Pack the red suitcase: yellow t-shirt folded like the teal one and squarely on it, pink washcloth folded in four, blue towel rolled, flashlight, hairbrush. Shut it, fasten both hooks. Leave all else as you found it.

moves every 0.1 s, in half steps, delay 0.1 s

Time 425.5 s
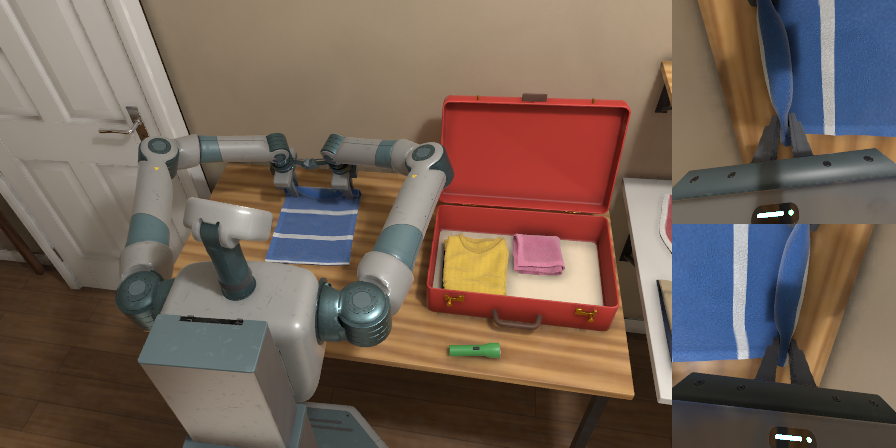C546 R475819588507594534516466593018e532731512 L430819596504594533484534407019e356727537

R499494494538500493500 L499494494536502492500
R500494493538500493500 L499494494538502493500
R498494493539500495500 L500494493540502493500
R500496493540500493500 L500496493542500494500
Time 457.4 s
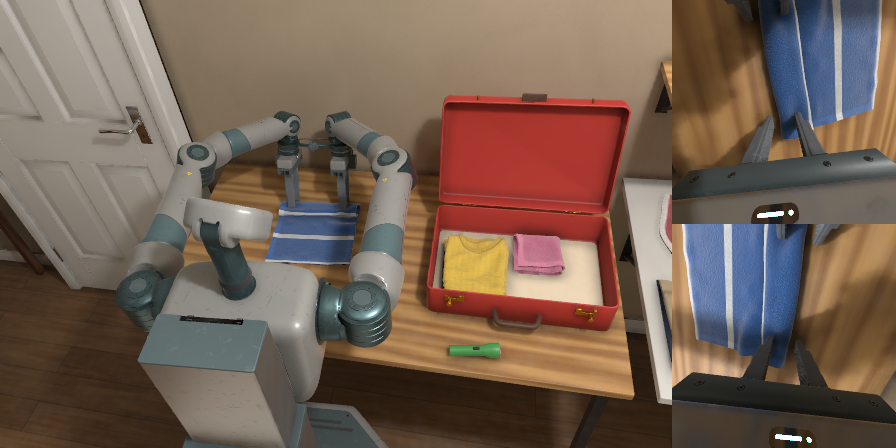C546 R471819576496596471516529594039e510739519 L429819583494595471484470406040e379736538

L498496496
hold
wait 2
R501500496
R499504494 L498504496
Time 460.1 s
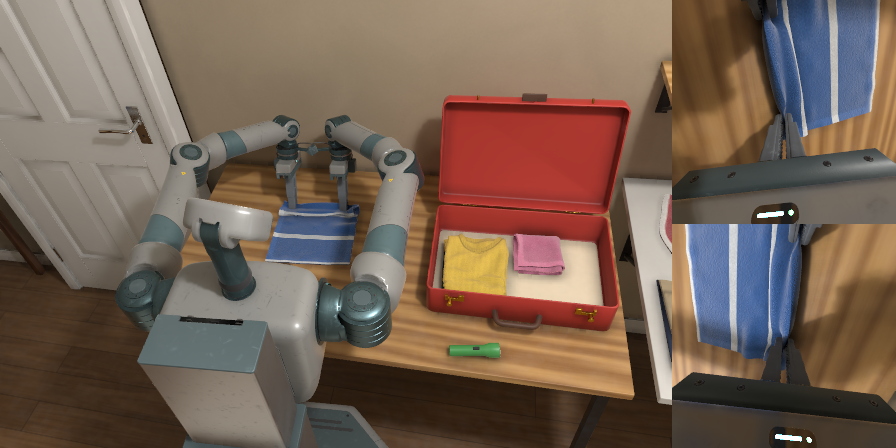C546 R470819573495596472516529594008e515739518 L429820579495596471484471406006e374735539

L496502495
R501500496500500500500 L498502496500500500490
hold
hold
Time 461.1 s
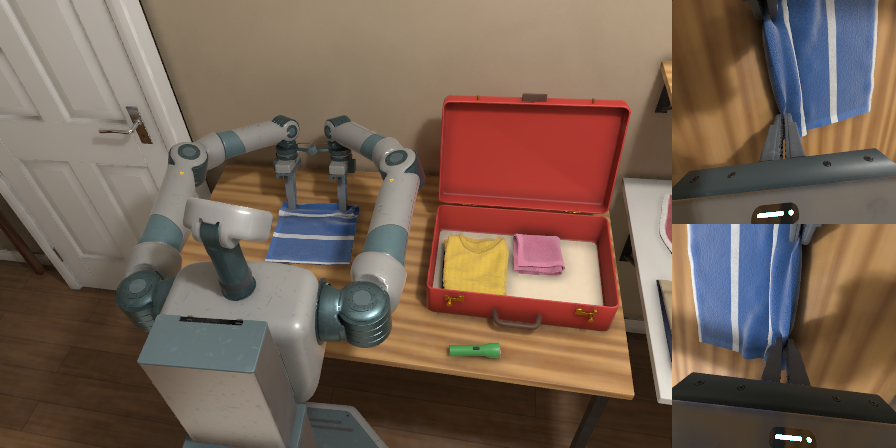C546 R470819572496596472516528595008e516739518 L429819579495596472484471405005e373734539

R502472491531500496500 L500470490531502496500
R502474491532500494500 L498472489532500494500
R500476490534500495500 L498476489532500494500
R500480487535500494500 L496480485535500494500e450452487
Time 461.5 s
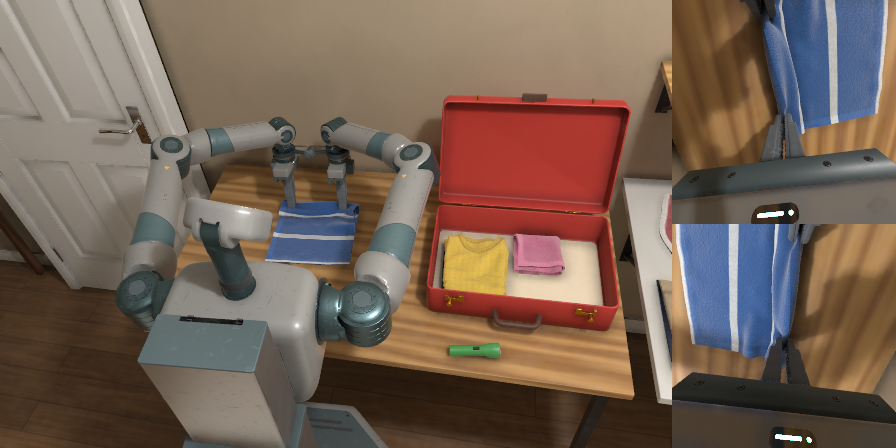C546 R470816571498599488517512598008e525732515 L429816577497599488483488402005e363726538

R499482482535500494500e540460477 L496482479535502494500e455452486
R498486476535500494500 L496486472538502493500
R497486470538500493500 L496486469538500493500
R497490468538500493500 L495490466538500493500
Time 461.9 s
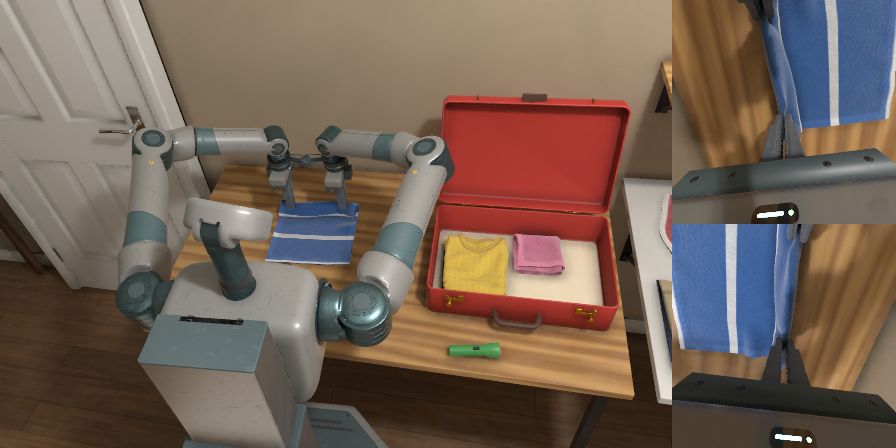C546 R470813569502600508517492598008e533725511 L428813575501600508483508402005e354718535

R497492465539500495500 L494492465538500493500
R497496465538500493500 L495496464538500493500
R497500465538500493500 L494500465539500495500
R497504468539500492500 L494504465539500495500e494494498
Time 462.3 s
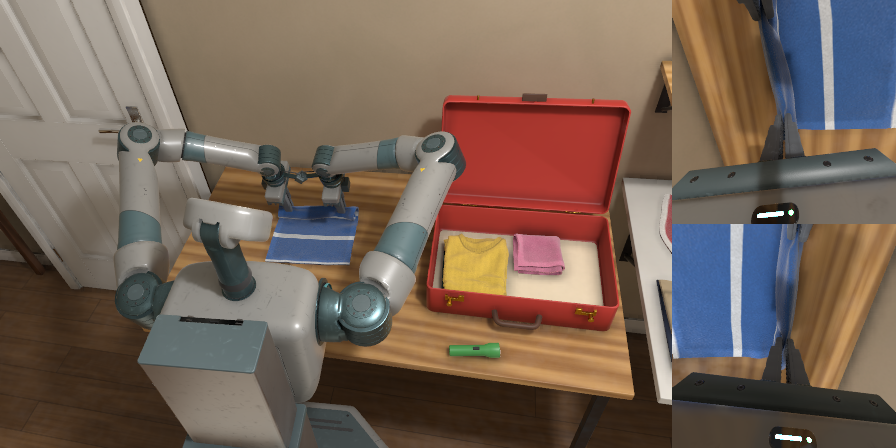C546 R469812564505595530516470594008e538720507 L427812569505595530484530406005e349712533

R497506468540500493500 L494506465540502493500e499506502
R497508468540500493500 L495506466540502493500
R497508468540500493500e486524512 L494510468540500493500
R497512470542500491500e475534519 L495512471542500494500
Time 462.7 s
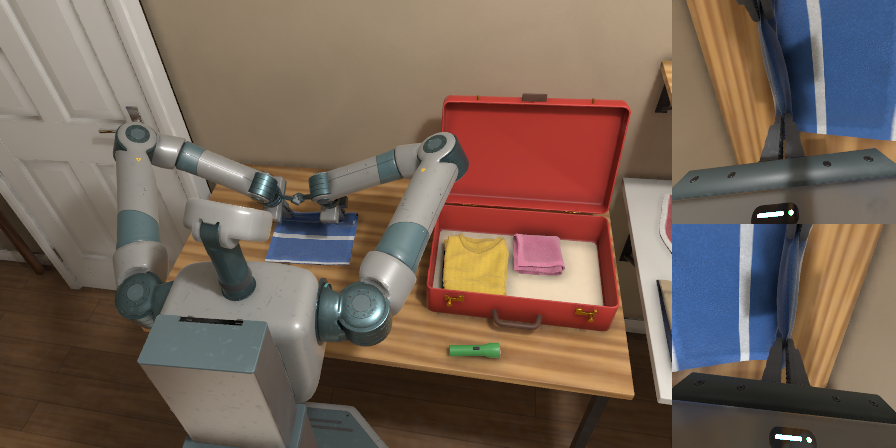C546 R469813558509586550515449585008e539721507 L427813564509586550485551415005e347712533

R497516470542500491500 L495516471542500494500
R497520470542500491500 L496518472543500493500
R498520473539500492500 L496520472540498493500e530594520
R497514480529500495500 L497516480529498495500e519578515
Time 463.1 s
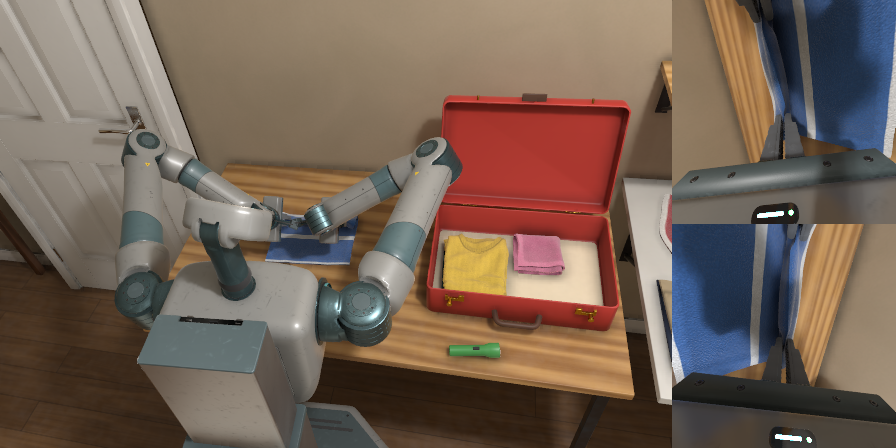C546 R468815553512571569512430570007e535727510 L426815559512572569487570429005e351720535

hold
hold
hold
L498498499502500501500
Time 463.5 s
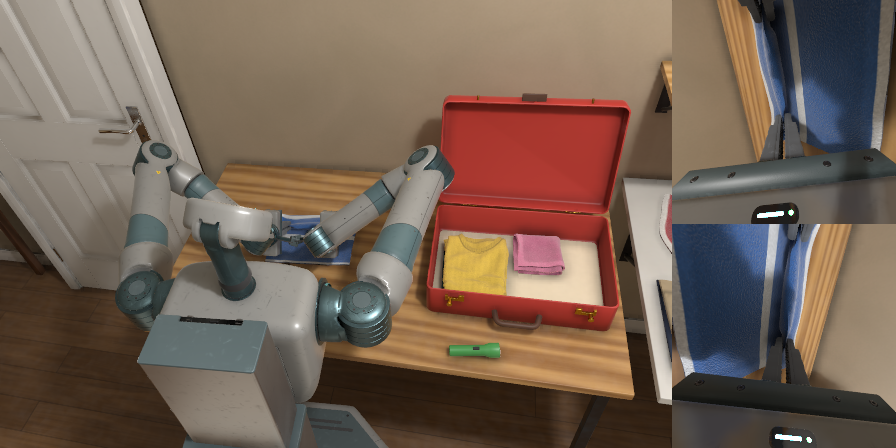C546 R468817551513562578510421561007e531734512 L426817557514562577489578439005e353730537

L498498499
hold
R501500496 L498500496
R500502490 L497502490
R498504486 L498502486
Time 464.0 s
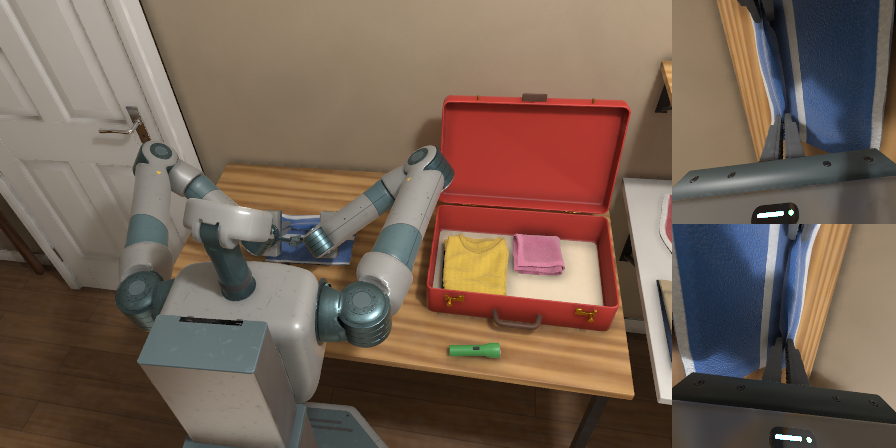C546 R468817551513562577510421561007e531734512 L426817556514562577489578439005e353730537

R499504484 L496502485
R500500487500500500505 L497500488500500500510
R500498490 L497498490500500500504
R500494493497500500504 L499494492497500500500
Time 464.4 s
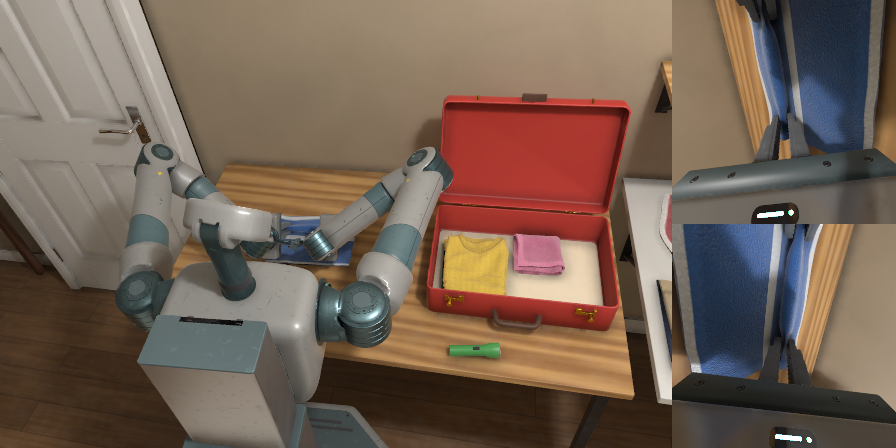C546 R467818549513562577510421561013e531735513 L425818554514562577489578439014e354731537

R499492494494500501500 L500492493494500501508
R499484492487502500504 L499484492488500503512
R498476489480502503500 L498476489479500504500
R498468486469500504504e525440481 L498468486470500507504
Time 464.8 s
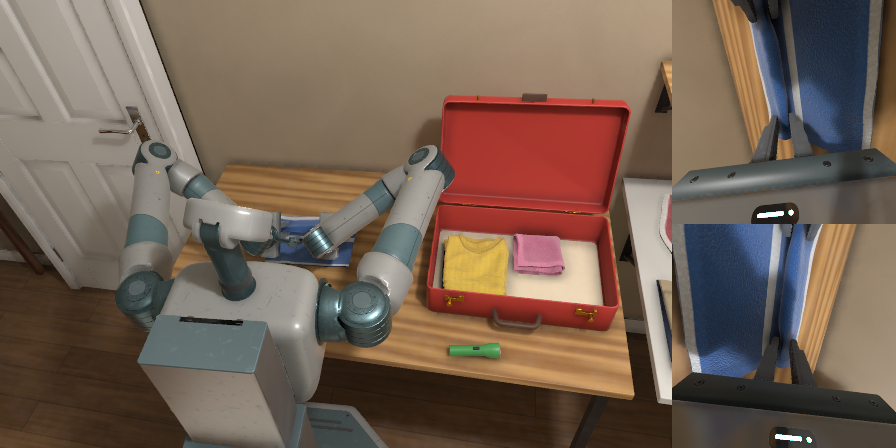C546 R467817548513565575511424564021e531734512 L425817553513565574488576436020e353730537

R499464484460500507500e535426474 L498466483461500508500
R498466486456500509500e535428471 L500466487457500507500
R499472492456500509500 L500472493457500507500
R497480498458500509504 L501480498458500506505
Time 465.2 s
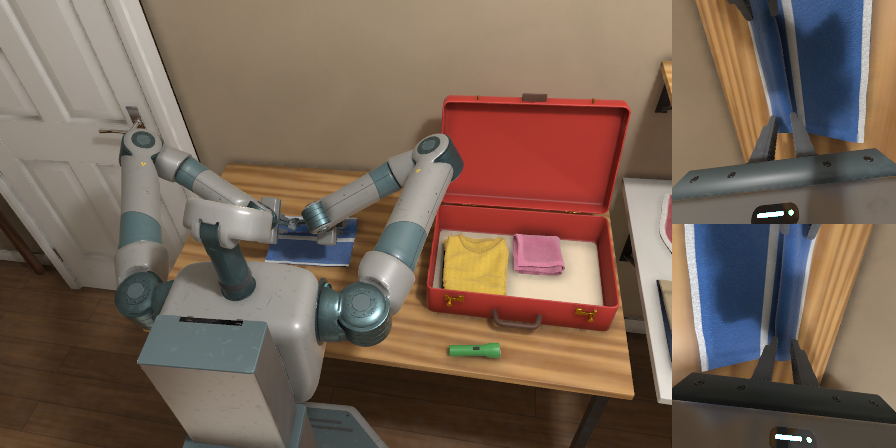C546 R467811546511580559513440579025e536723509 L425811551509580559485560421024e348718534

R499484504460500507500 L502484504460500507500
R500486510461500508503 L503486510461498505500
R500488513462500507500 L503486512461500505500e499476492
R502488517462500507500 L504488518461500505504
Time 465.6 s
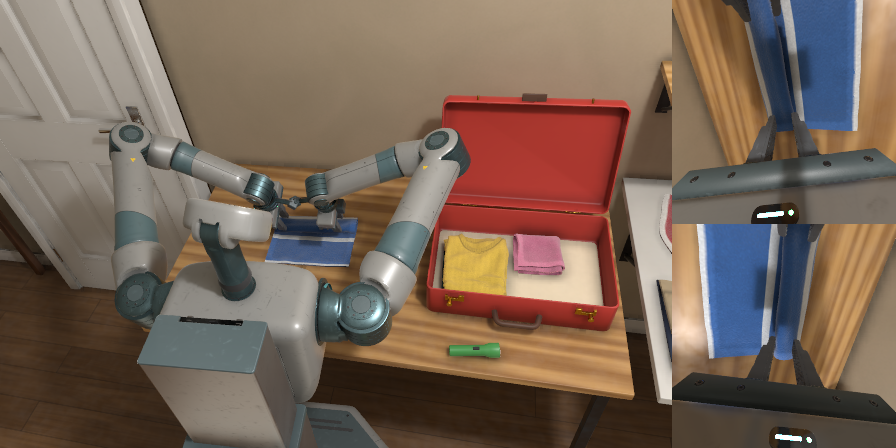C546 R467809547507592538515461591032e539717506 L425809553506592539484539409029e345710532

R501490521462500507500 L504490521462500507500
R504492528462500507505 L505492526464500505503
R505496534464500508500 L504494531464500505500
R503496530471500505500 L504496528469500504500
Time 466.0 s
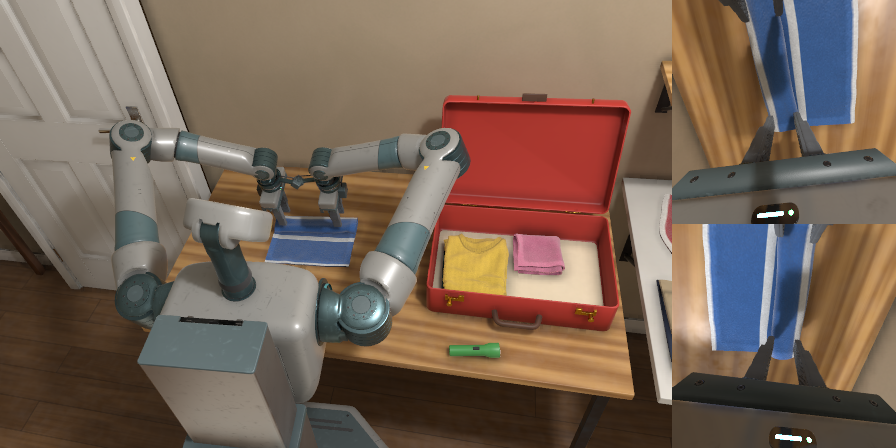C546 R468808551504598517517482597037e540717505 L426808557502598518483518403036e346709531

R501498518482500504500e484510511 L502498517
hold
hold
R500496497
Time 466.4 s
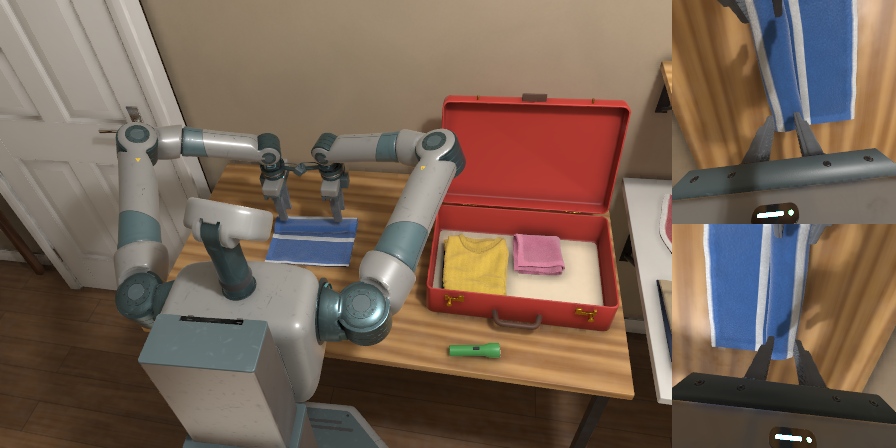C546 R468808555501600506517494598037e537718507 L426808560501600506482506402036e348712533

hold
hold
hold
L500500500
hold
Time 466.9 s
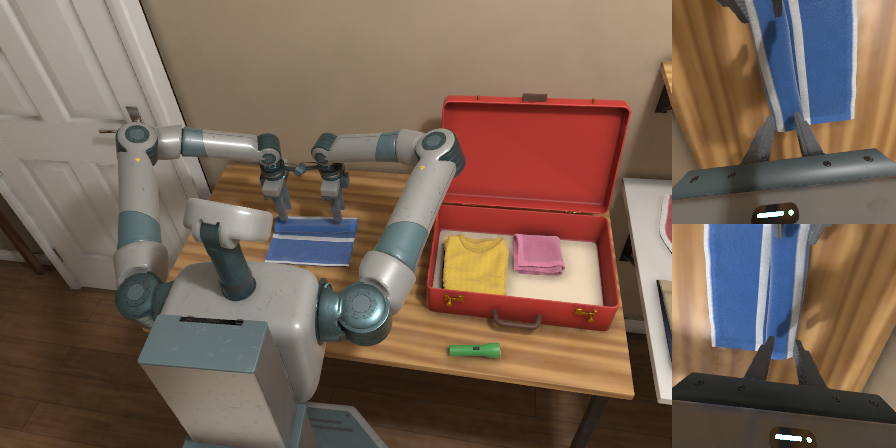C546 R468808555502600507517493598037e537718507 L426808560501600507482507402036e348712533

hold
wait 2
R500500497511500498534 L500500497511500498534
R501504496520500497540 L500504497520500497540
R501508496524500495540 L498508496524500495540e494488495
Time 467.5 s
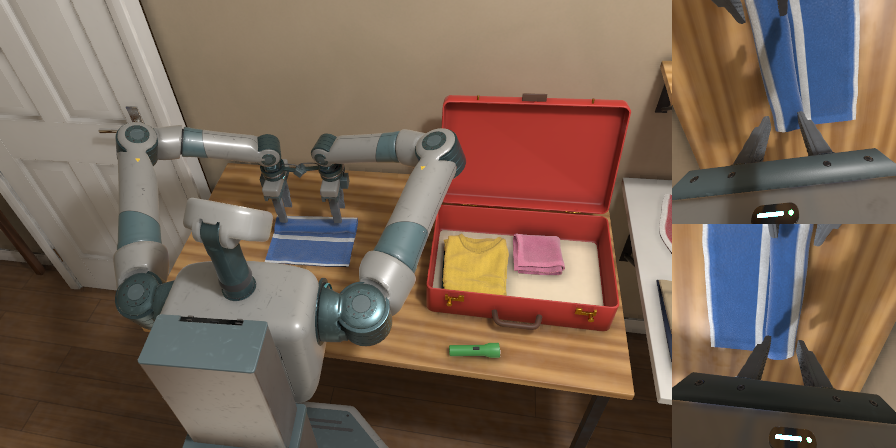C546 R468808555502600509517491598063e537718507 L426808560501600509483509402066e348712533

R499514494520500497527 L501512496521500496527
R498526499512500497500 L500526497
R500540500 L500540500
R500548503503500500500 L499548502
